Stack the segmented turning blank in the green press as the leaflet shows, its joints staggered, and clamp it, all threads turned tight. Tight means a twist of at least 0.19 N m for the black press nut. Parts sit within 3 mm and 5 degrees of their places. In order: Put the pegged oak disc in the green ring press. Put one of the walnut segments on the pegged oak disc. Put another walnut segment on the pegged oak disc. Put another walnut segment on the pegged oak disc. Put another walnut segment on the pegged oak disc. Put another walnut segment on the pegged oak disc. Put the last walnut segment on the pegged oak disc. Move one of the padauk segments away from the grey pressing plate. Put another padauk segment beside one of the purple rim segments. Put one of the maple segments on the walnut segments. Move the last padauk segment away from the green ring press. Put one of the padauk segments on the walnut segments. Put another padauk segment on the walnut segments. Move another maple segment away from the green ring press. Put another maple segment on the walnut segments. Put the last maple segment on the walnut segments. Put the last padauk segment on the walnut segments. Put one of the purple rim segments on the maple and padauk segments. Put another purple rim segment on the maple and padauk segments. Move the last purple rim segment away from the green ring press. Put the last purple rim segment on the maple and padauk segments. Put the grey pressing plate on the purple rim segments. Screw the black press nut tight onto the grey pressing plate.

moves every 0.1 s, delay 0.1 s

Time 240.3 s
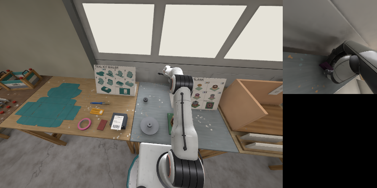C550 R592695447520597483567499575017t522549676i534588678m509587677r486557588l470557579e551583337

R469484482500498500500r500501496l500501497
R462489470500497500500t500510497i499494498m500495498r499501496l500501497
R461493462500497500500t500507498i499496499m500497499r499501496l500501497
R464493460499497501500t500508498i499495499m500496499l500501497
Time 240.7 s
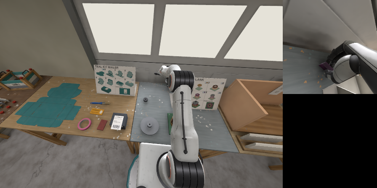C550 R578690437520597485564498577017t522548676i534587678m509587677r486558583l470558575e544569329

R467495458499497501500t501510497m500495498r500502498l500501498
R469496456499497501500t501512497i499493498m500494498r500502498
R471497452499497500500
R475497452498496500500m499494498r499502499
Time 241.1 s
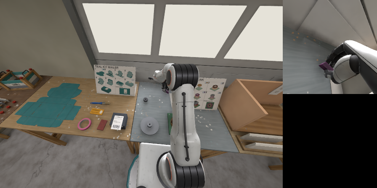C549 R563688419521597487560498580017t521548676i533587678m509587677r486560580l469559573e538556318

R478499450498496500500
R480499449498496501500
R481500448499496501500
R483500449499497500500
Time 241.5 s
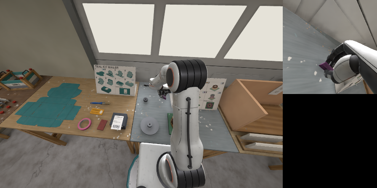C549 R553687398522597488555498584017t521548676i533587678m509586677r485561580l469559572e535546305

R485502447498497500500
R486502449498496500500
R489501458498496500500
R492501470
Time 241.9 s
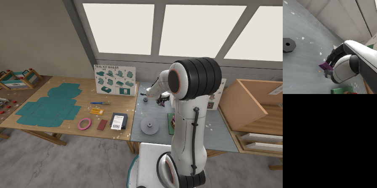C549 R547688377523597489550498587017t521548676i533587678m509586677r485561580l469559572e534539294

R497501484
R500500495499500501500
Rt501510497i499494498m500495498
Rt501508498i500495499m500496499
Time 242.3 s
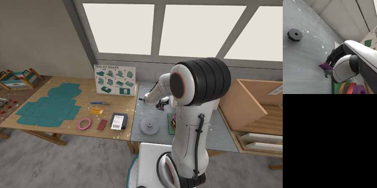C549 R545688371523597489549499587017t521548676i533587678m509586677r485561580l469559572e534538291

R500501500
R500506499500500499500
R500511499m500496498
R500513499500500499500
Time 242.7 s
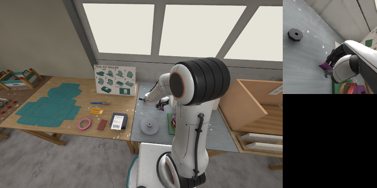C549 R545690371524596488549499587017t521548676i534587678m509587678r485561580l469559572e533539294

R500511500
R500508499501500500500
R500505499
R501502499
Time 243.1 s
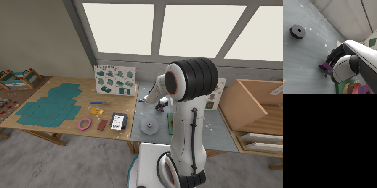C549 R545694371524596488549498587017t521548676i534587678m509587677r485561580l469559572e531541297

hold
Rt501511497i499495498m500495498
Rt501513497m500494498
Rt501510497m500495498
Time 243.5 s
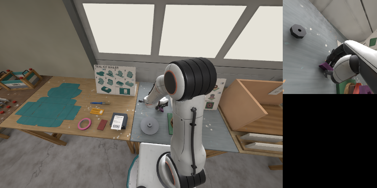C549 R545694371524596489549498587017t521548676i534586678m509586677r485561580l469559572e531541298

Rt500503499i500498500m500498499
R501499499t500499500i500500501m500501500
R501498499t500499500i500501500m500502500
R501496499t500498500i500503500m500502500
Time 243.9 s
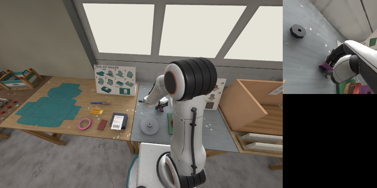C549 R545694371524596489549498587020t521546676i534587678m509588678r485561580l469559572e532541297

R500492499t500498500i500503500m500502500
R500486498500501500500t500494500i500506500m500505500r500499502l500499502
R500482490500509500500t500494500i500506500m500506500r500500505l500499504
R500481480500518500500r500499506l500498504
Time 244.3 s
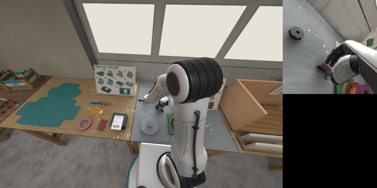C549 R545689369524596488553498585031t521540676i534593678m509593678r486560582l468558575e532539293

R499485471499526501500r501495506l502496505
R499490465499531501500t501499500r500496506l502498505
R498493462499535501500r500499507l501500503
R499494461498535501500l500500503
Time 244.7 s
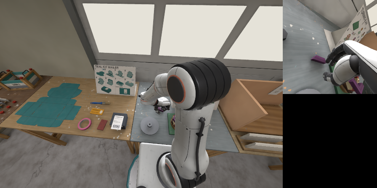C549 R544684355515597481584498554035t521539676i534595678m509595678r486556591l470556581e531537289

R499493461498535501500t500499500r500500503l500500503
R499493461498535501500r500500501
R499493461499536501500l501500502
R500494461499536501500
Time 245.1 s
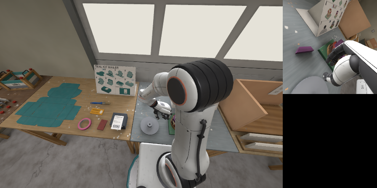C549 R543681338502597477600499504036t521538676i534595678m509595678r486557594l470555584e531536287

R501494463499535501500
R501494467499535501500
R501496481499535501500
R502498496499535501500
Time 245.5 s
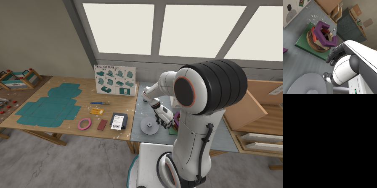C549 R542679326489597480588500453036t521538676i534595678m509595678r486557594l470555584e535536286

R505501513499535501500
R506503526500535501500
R507505534500535501500
R506504535500534500500
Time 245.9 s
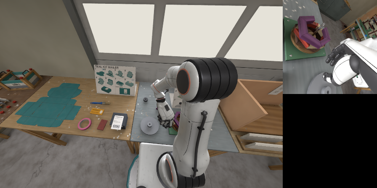C549 R543680336480597489553501415036t521538676i534595678m509595678r486557594l470555584e540540297

R506504536501535500500
R506504535502534500500
R506504534502534500500
R505504535501535500500
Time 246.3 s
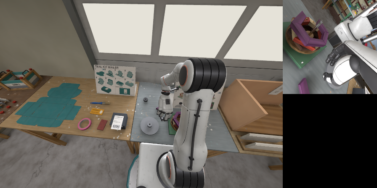C549 R545682352479598500503501400036t521538676i534595678m509595678r486557594l470555584e547547308

R505504535502534500500
R504504534502533499500
R504503527502527499500
R503501519502519500500
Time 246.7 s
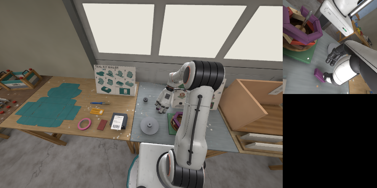C549 R547684366483598510456502410036t521538676i534595678m509595678r486557594l470555584e553553314

R502500509502510501500
hold
R500499500
hold
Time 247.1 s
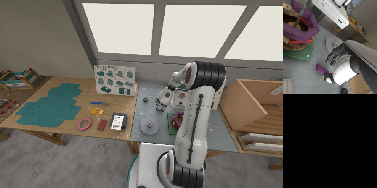C549 R547684369484598512449502414036t521538676i534595678m509595678r486557594l470555584e555553314

R500501499t500502500i500499500m500499500
R500508499501498500500t500503500i499498500
R500515500502496499500t500501500i500499500
R501519500t500503500i500498500m499498500
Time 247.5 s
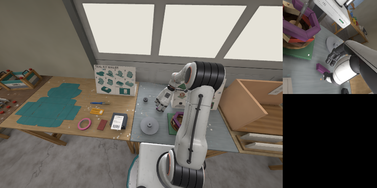C549 R547688370484598513451504413032t522540676i534594678m509594678r486557594l470555584e555555316

R500518499t500499500i501500500m500499500
R500514499i500501500
R500509499501499500500i500501500
R501504499
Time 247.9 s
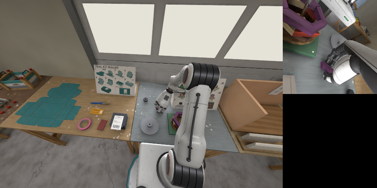C549 R547694370484598513452504412033t521539676i534594678m509593678r486557594l470555584e555557319

hold
hold
Rt500502500i500498500m500498500
Rt500508500i500492500m500492500
R500501500t500501500i499500500m499500500
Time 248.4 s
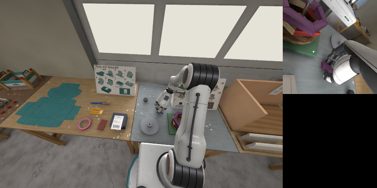C549 R547694370484598513452504412028t522542676i534592678m509590678r486557594l470555584e555558319

Rt500505499i500497499m499498499r500500498l500500499
Rt501510497i499494498m500496498r500500496l500500496
R500500499t501515497i499492499m500492498r500500496l501501496
Rt501511497r500500496l501501496
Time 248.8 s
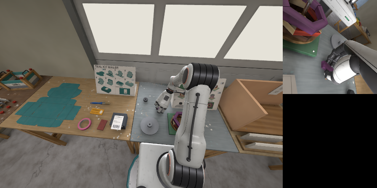C549 R547695370484598514453504412018t522548675i533588677m509587677r486557590l470556581e555558319

Rr500500496l501501496
R501498499t501511497i500494498m500494498r500501496
R504485496500497500500r500501496l500501497
R508470492500494500500r500501496l500501497
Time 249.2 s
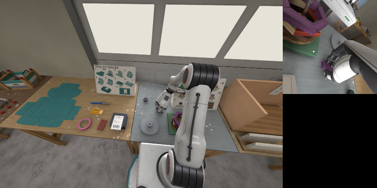C550 R548692369484598513454504411017t522548675i534587677m509587677r486557585l470557577e555556317

R514461487500488500500
R521458482499483500500r499501497l500501497
R525459479499480500500
R526460478498478499500r499502498l500501498
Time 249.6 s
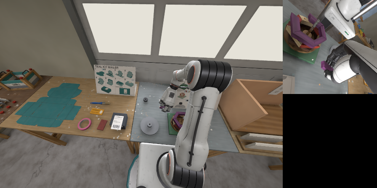C549 R556675362480597510476505403017t522548675i534587677m509587677r486558581l469558573e554548308

R527460476498476499500
R528462476498476499500
R530466474498475498500r500502499
R532470472498472498500
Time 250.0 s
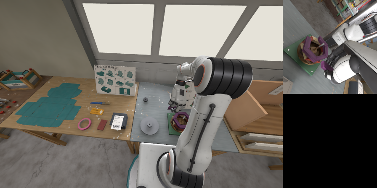C549 R568659352478598502512505401017t522548675i534587677m509587677r486560580l469559572e552540296

R535477469497469498500
R538486467497467497500
R539494466498467497500
R538501466498467497500
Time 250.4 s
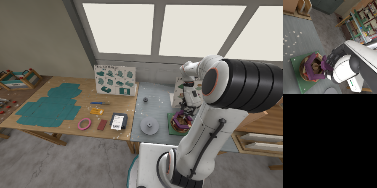C549 R584652338481598491557503418017t522548675i534587677m509587677r486561580l469559572e550534282

R534515469498470497500
R526529476499477497500
R515532486499486498500
R507526493499494498500
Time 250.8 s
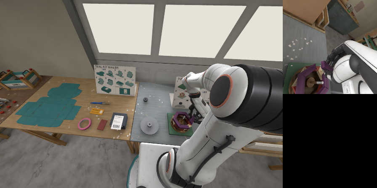C549 R596662328486598484581502442017t522548675i534587677m509587677r486561580l469559572e549533276

R502514498
hold
hold
hold
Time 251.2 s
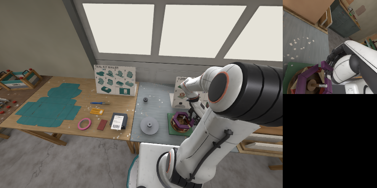C549 R596666327488598483582500443017t522548675i534587677m509587677r486561580l469559572e550533278

R500507500499499501500
R500514501498499502500
R499515501499499502500
R498511501
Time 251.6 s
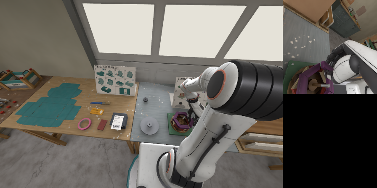C549 R596670328486597482583501444017t522548675i534587677m509587677r486561580l469559572e551535282

R498507500500500500500
R499504500
R499503501
R500504500
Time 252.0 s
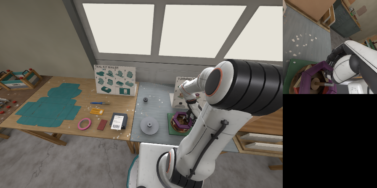C549 R595673328486597481583501444017t522548675i534587677m509587677r486561580l469559572e552535285

R500506499
R500506499
R500503499
hold
